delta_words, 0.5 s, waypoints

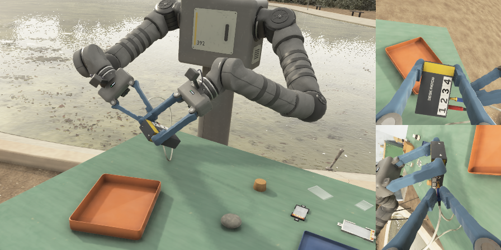R -86 350 863, 75 53 -40, -64 74 -21, 6. L -73 346 780, -76 56 -33, -53 -26 81, 59. Camera 533, 2 39 92, 100 -6 0

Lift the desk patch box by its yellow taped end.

R right 7 down 3 near 10 close 1 L up 1 tipaway 0 close 10
